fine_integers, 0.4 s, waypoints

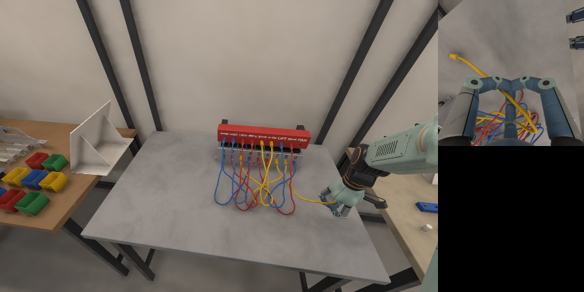R 441 -129 977, 1 0 -100, -54 84 0, 0, tips 0 -6 132, 4 3 132, -6 2 132. Base. Camera 53 222 1565, 75 11 -66, 14 -99 0
44073,-12908,97739,-8746,30062,-32,0,0,-558,13180,425,326,13226,-644,238,13188,0,0,0

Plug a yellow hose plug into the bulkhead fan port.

40355,-13641,93564,-10373,29592,-90,1997,0,1252,11575,-1991,-1144,10545,1683,-1022,10686,37,-36,0
